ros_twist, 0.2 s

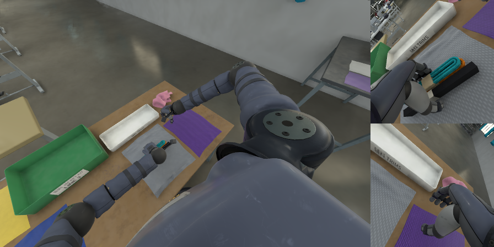R 554 -267 83, 2 0 -100, 99 14 2, 55, tips 14 12 124, 21 82 126, 4 82 125, -13 82 122, -27 85 109. L 435 -83 20, 2 1 -100, -100 -6 -2, 58, tips 15 -10 124, 21 -83 125, 4 -83 125, -13 -84 121, -28 -86 109. Base. Head -40 56. Camera 105 -46 750, 43 -36 -83, -64 -77 0

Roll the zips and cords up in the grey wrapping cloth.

right_twist: {linear: {x: 0.019, y: 0.029, z: -0.001}, angular: {x: 0.00, y: 0.00, z: 0.00}}
right_gripper: {position: 0.056}
right_thumb: {thumb_x: 0.000, thumb_y: 0.000, thumb_z: 0.000}
right_index: {index_x: 0.000, index_y: 0.000, index_z: 0.000}
right_middle: {middle_x: 0.000, middle_y: 0.000, middle_z: 0.000}
right_ring: {ring_x: 0.000, ring_y: 0.000, ring_z: 0.000}
right_little: {little_x: 0.000, little_y: 0.000, little_z: 0.000}
left_twist: {linear: {x: 0.002, y: 0.002, z: 0.074}, angular: {x: 0.00, y: 0.00, z: 0.00}}
left_gripper: {position: 0.058}
left_thumb: {thumb_x: 0.000, thumb_y: 0.000, thumb_z: 0.000}
left_index: {index_x: 0.000, index_y: 0.000, index_z: 0.000}
left_middle: {middle_x: 0.000, middle_y: 0.000, middle_z: 0.000}
left_ring: {ring_x: 0.000, ring_y: 0.000, ring_z: 0.000}
left_little: {little_x: 0.000, little_y: 0.000, little_z: 0.000}
cmd_vel: {linear: {x: 0.000, y: 0.000}, angular: {z: 0.00}}
head: {pan: 0.00, tilt: 0.00}
